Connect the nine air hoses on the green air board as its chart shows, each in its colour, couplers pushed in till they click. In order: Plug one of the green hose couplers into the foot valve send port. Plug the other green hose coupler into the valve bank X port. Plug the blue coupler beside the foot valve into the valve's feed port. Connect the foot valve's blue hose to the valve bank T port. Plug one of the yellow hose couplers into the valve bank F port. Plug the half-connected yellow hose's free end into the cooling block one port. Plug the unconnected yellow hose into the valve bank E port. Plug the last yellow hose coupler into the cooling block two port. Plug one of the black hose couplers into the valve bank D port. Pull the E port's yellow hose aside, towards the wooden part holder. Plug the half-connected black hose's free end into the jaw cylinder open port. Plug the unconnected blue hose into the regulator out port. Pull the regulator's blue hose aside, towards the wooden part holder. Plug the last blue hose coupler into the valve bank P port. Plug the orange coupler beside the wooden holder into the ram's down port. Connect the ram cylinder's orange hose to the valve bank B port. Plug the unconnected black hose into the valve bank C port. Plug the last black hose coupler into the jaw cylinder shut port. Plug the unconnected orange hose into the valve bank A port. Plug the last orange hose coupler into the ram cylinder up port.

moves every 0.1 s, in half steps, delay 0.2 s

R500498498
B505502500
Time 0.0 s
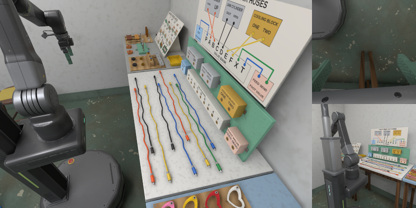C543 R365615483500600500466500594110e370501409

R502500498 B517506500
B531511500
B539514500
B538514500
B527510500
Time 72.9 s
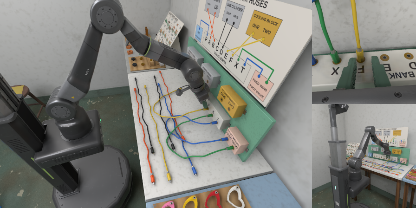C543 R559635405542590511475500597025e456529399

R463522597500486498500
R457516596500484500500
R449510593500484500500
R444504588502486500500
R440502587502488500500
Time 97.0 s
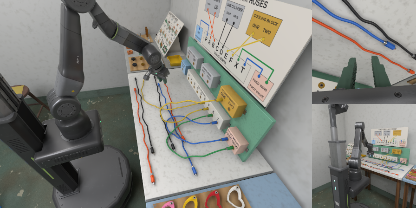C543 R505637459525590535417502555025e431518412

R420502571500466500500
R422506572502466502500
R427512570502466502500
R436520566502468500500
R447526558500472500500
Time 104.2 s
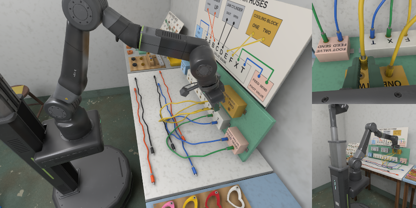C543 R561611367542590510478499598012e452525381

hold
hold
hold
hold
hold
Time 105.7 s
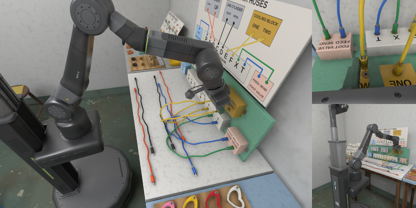C543 R564611367542590509479500598012e455526381

R510498504
R510498504
R510498504
R508498503
R508498503
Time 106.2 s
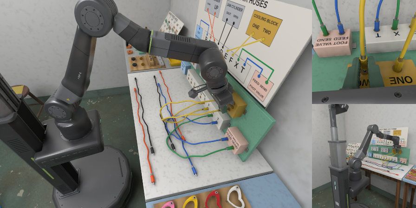C543 R568611368542590509479500598012e457528382

R510498504
R513498504500500498500
R515498505
R517498505
R519498507
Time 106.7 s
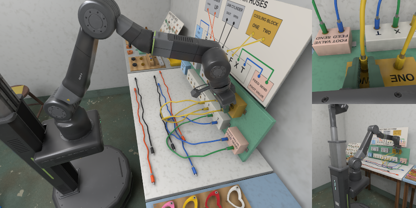C543 R569611368541591509479500598012e459530382

R521498508
R521498506
R525498506
R502500502501500496500
hold
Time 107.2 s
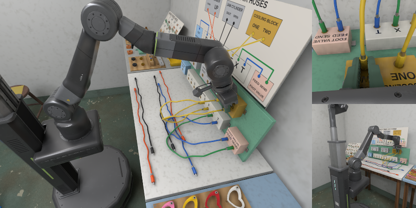C543 R570611368539592509479500598012e461531382

hold
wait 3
R498498502500500500500
hold
hold
hold
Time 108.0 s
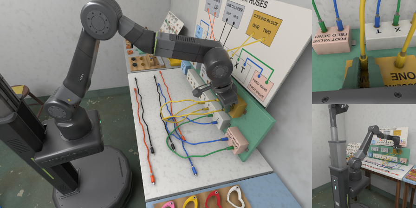C543 R570611368541591509479500598012e460530382

R498498502500500500513
hold
hold
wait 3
R496492501500498498500
R487472502501496496500
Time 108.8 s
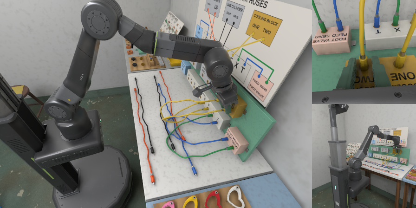C543 R570611368540591509479500598025e460530382

R474456512501490496500
R454458541500478498500
R443472571498470500500
R440494589498468500500
R442512597500468500500
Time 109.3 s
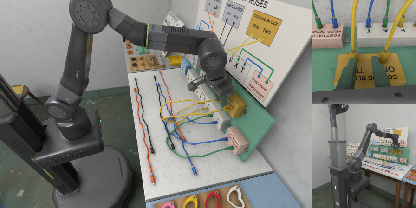C543 R562603376541590515465500594025e450524384

R446524598500470500500
R447530596500470500500
R447534596500470500500
R447538594500468500500
R447540592500466500500
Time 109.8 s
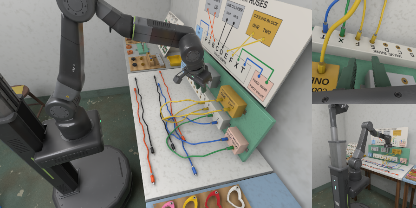C543 R548610403535590525440501580025e442519391

R447542592502466500500
R447542592502466500500
R448542590500464500500
R446542590500464500500
R445540592500464500500
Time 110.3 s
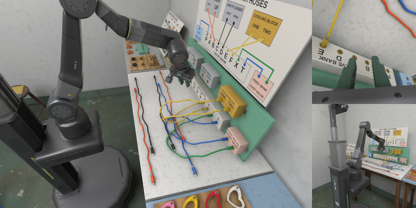C543 R534622428526590535417501556025e440520398

R443538592500464500500
R441534591502464500500
R441530591502464500500
R441526591500466500500
R441524593500468500500
